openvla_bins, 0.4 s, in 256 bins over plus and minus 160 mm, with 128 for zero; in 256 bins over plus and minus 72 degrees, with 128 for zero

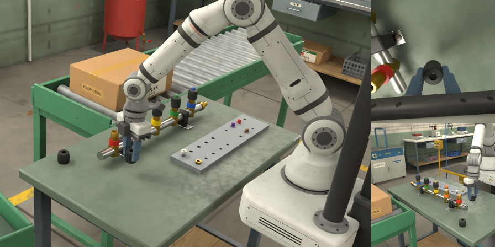R -163 91 1539, -12 88 45, 66 41 -63, 33. Base. Camera 866, 12 -89 -45

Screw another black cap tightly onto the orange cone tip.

135 61 151 131 101 115 47 128 128 128
